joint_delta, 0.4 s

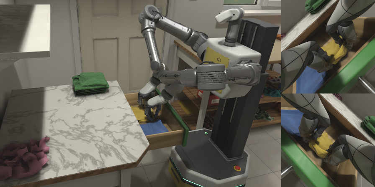R joints 115 37 -117 119 -126 47 -69, 512 -28 695, -4 2 -100, 96 26 -3, 0, tips 17 41 135, 25 58 137, 7 57 135, -11 56 132. L joints 98 50 -99 123 -127 60 -86, 511 68 696, -4 -2 -100, -97 24 4, 4, tips 17 -40 135, 25 -60 137, 7 -59 135, -12 -59 131. Torso joints 477. Base. Camera 963 1097 1457, -30 -82 -49, -95 31 5

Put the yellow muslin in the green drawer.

R520484489483569500465506t501501498i500509497m500506499r500506500 L514489497489546523487506t501500499i500492497m500494500r500497500 B500500500
